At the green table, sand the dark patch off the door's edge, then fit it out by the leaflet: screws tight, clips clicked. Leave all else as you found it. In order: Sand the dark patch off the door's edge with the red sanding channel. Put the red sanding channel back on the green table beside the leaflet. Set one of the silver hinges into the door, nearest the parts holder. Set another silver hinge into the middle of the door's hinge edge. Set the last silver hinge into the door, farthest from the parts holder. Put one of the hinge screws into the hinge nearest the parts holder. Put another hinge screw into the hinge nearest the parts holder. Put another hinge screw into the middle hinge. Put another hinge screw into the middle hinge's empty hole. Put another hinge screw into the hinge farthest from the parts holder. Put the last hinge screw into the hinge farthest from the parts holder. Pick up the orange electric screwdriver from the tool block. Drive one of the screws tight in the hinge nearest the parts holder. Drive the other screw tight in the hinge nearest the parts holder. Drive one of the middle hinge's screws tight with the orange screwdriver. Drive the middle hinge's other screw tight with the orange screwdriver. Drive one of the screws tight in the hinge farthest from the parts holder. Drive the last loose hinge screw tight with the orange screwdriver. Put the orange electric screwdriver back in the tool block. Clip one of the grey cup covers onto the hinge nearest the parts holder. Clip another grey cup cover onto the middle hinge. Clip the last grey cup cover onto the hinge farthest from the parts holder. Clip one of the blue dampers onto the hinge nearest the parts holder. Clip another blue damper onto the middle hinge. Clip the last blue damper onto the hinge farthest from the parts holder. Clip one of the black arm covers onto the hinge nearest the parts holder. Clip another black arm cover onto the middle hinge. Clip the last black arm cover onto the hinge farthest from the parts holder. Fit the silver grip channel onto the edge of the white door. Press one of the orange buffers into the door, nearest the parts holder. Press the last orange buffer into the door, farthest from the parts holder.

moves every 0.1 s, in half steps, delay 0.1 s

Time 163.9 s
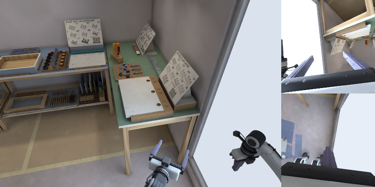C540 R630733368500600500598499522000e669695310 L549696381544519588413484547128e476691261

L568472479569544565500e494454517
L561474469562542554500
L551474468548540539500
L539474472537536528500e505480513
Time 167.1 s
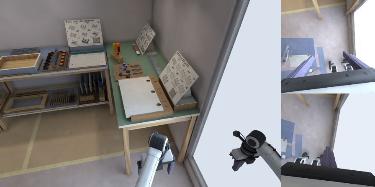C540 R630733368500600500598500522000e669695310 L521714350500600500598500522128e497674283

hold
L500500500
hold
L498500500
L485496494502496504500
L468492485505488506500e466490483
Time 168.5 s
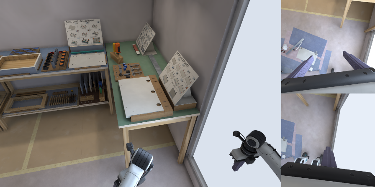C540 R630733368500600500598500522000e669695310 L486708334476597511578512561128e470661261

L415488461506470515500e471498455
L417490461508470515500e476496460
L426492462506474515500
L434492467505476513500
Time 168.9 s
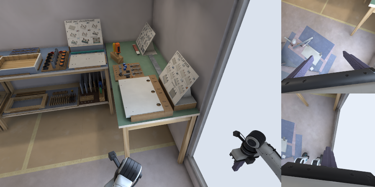C540 R630733368500600500598500522000e668695310 L468705325463592510561516577128e464661251

L451496475503482512500
L468498483501488508500
L483498492500494504500
hold
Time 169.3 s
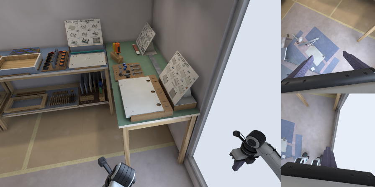C540 R630733368500600500598500522000e668695310 L460705321457590508552518584128e462661248

hold
hold
B502500501
B507500507
B515500515
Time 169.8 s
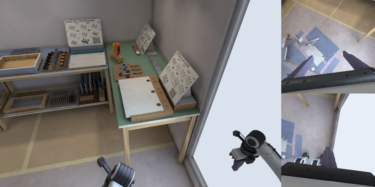C540 R629733369500600501597500522000e667695312 L459704321457590507551518584128e462661248

B524501522
R498502502 L496504502 B532501529
B539501537
L498502498 B545502544
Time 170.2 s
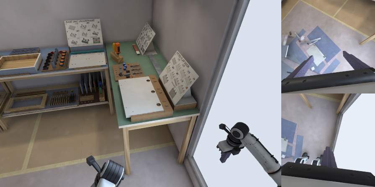C540 R611733385500600501595500531000e655695331 L446704322456590504544518588128e456661249

R496500502 B551502549
R496500500 B557503553
B561503557
B564504561
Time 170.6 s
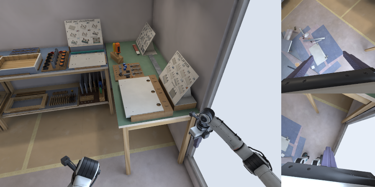C540 R576733409500600500589500546000e628695363 L424705320456590496529518594128e445661250

R498500500 B566504564
B568504565
B568504565
B567504564
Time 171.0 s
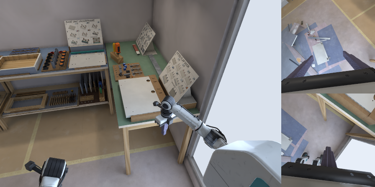C540 R528733430500600500578500563000e588695396 L397705312458590488509518598128e432661248

L500500498 B565504562
B563504559
B559503556
B554502552
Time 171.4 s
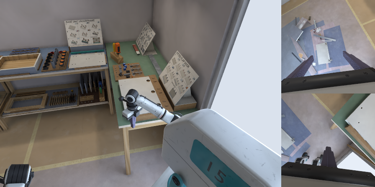C540 R480733441500600500565499576000e546695419 L373705301461590480491518598128e420661244

B549502547
R502498500 B543502541
L500500500 B536501534
B528501527
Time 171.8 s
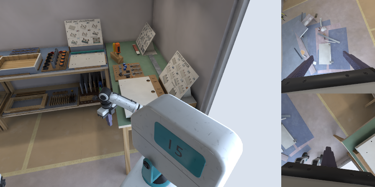C540 R446733443500600501554499584000e514695429 L359705290464590475478518596128e413661240

R504498500 L502498502 B520500519
R504498500 B512500511
R504500502 L502498502
B503500500
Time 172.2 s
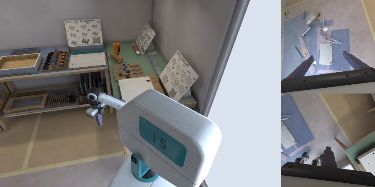C540 R436733443500600501551499586000e505695432 L354705287465590474474518595128e410661239

B508500498
B514500497
B520500496
B525500495
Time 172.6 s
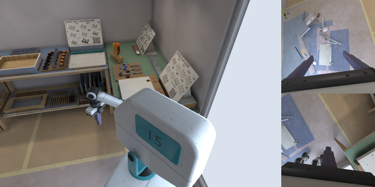C540 R433733447500600501551499586000e501695435 L350705291465590474475518595128e405661243

B530500493
B534499492
B539499492
B544500491
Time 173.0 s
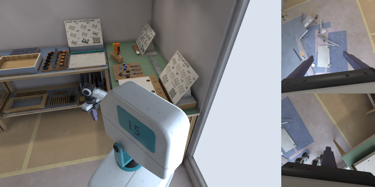C540 R423733457500600501553500585000e491695443 L337704303464590475477518596128e390661253

B548500489
B551499488
B555499488
B558500487
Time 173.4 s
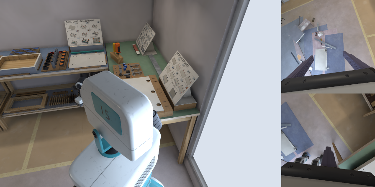C540 R407733474500600501557500582000e476695456 L314704325463590476481518597128e369661270

B561500486
B564499486
B567499485
B569499485
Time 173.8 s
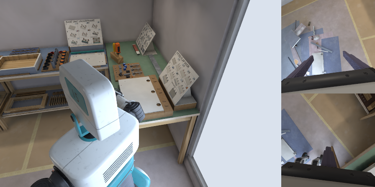C540 R392733492500600501560500580000e458695473 L293705346462590478485518597128e342661292

B570499484
B571499484
B571499484
B572499484
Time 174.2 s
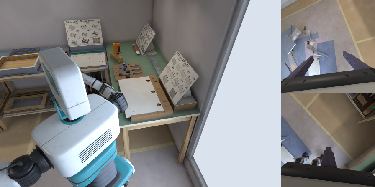C540 R374733515500600501564500577000e439695493 L268705374461590479490518598128e314661318

B572499484
B572499484
B571499484
B569499484
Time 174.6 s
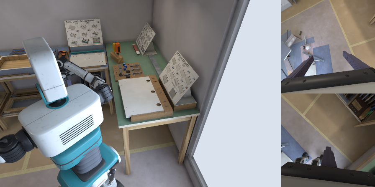C540 R357733540500600501568500574000e421695514 L244705404460590481495518598128e288661345

B568499485
B566499486
B563499486
B560499486
